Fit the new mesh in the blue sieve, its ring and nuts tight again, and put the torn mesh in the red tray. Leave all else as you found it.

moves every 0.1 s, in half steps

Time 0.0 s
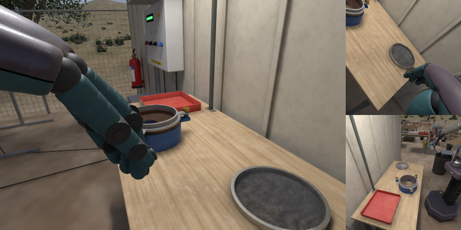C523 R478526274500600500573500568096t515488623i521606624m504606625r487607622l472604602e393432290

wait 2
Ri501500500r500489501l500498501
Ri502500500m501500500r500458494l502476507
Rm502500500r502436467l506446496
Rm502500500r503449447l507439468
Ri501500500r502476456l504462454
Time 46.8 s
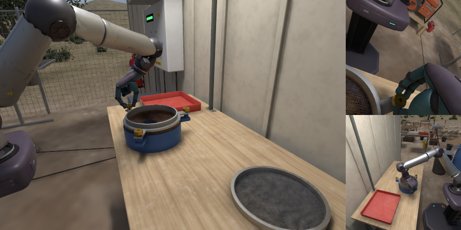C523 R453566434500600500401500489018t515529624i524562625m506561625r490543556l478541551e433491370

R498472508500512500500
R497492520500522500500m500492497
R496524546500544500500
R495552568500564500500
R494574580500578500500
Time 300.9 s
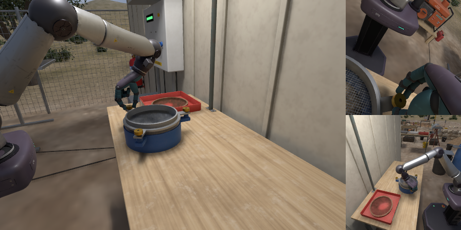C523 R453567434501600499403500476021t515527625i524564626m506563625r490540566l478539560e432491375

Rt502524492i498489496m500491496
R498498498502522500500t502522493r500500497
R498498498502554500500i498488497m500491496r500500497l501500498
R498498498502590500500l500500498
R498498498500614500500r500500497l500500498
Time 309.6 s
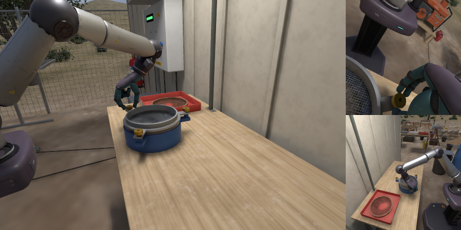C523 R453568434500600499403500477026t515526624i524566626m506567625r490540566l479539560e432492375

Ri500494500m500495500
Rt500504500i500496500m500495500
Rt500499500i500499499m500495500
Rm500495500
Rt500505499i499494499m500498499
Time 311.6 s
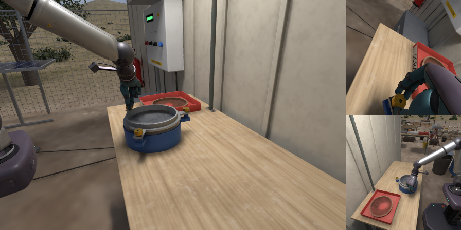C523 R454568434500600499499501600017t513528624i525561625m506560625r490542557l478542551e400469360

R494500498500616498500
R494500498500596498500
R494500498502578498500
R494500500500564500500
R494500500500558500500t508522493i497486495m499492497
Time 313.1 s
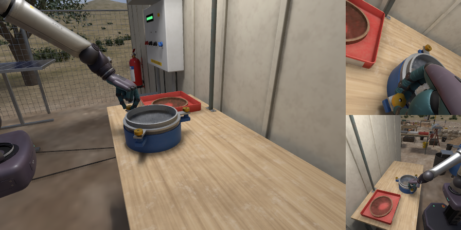C523 R453568434499600500600501490017t514529624i525562626m505560625r490543556l478542551e378465379

R496498504498638498500
R498498504498640500500
R498498504498642500500
R498498504500640500500
R498498504500634500500
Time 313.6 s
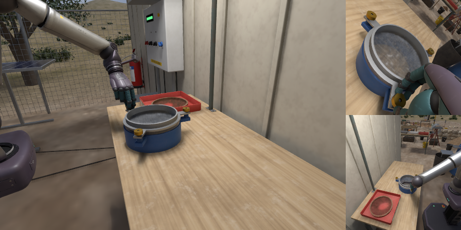C523 R453568434500600500546500411017t514529624i525561626m505560625r490543556l478542551e385473400

R498498502500622500500
R498498500500604500500t509522493i495484494
R498498500500588500500
R498498498500562502500
R498498498500536502500
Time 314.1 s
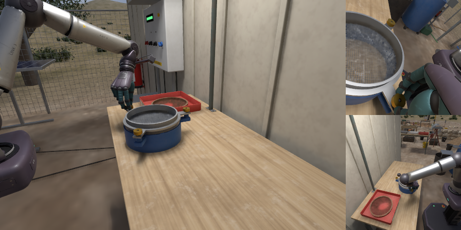C523 R453568434501600500476500403017t512529624i523561626m505560625r490543556l478542551e394482411

Rt512522493m501493498
hold
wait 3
R500498496
R502496494
R502496492t513523492m499495498
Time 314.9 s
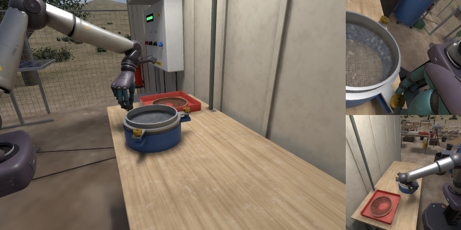C523 R453568434500600500470500405017t513528624i523561626m507559625r490543556l478542551e395483411

hold
hold
Rt507512497i499491497m500498499
R502496494500504500500t499500500i500499500m501500500
R500496496500506500500t500498500i500502500m501502500
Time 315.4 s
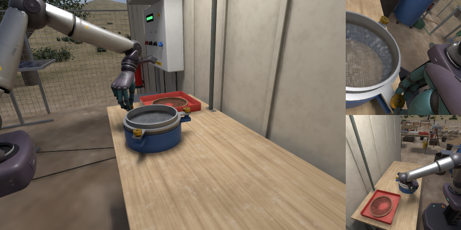C523 R453568434500600500470500405019t511527624i524562626m506559626r490543556l478542551e395483411

R500494496t501496500i499505500m500504500
R500476498t503491500i500512500m500514500r500499502l500499501
R500456498500502500500t504482499i500519499m500521499r500497503l500498505
R500444496t503486499i500514499m500517499r500498506l500499504
R500444494500498500500t501495500m500508500r500499504l501498504
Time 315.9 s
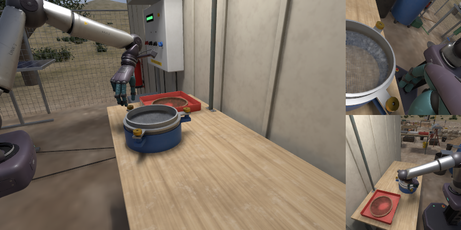C523 R453561434500600500467500405055t515510624i523580625m506580625r490540560l478540555e394482410

R501442480500486500500r500500503l501499504
R504436464500472500500r500500502l501499504
R509426440500456500500t500502500r500500502
R512418426500446500500r500500502
R514412419500440500500r500500502l500500501
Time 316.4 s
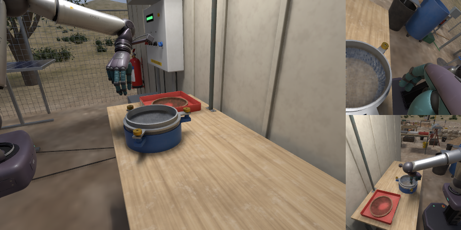C523 R455547424500600500492500400052t515513624i523581625m506580625r490540564l479539559e389474401

R512414419500438500500r500500502
R511426430500446500500
R509444444500458500500
R506466466498476500500
hold
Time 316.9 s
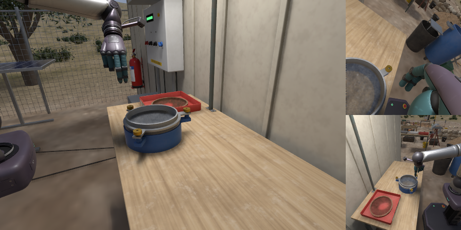C523 R457534413500600500524500403052t515513624i523581625m506580625r490540566l479539559e380467385

hold
hold
hold
hold
hold
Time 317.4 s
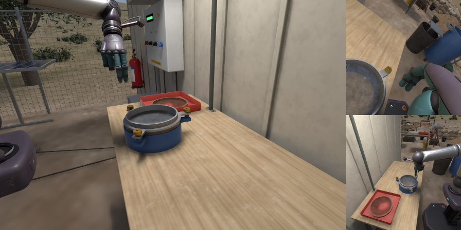C523 R457534413500600499524499403052t515513624i523581625m506580625r490540566l479539559e380466384

R498498498
hold
hold
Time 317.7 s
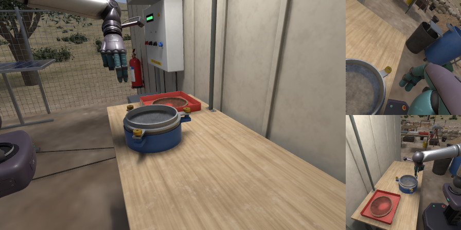C523 R457534413500600499524499403052t515513624i523581625m506580625r490540566l479539559e380466384

hold
hold
hold
hold
hold
hold
hold
hold
hold
hold
R498500498
done
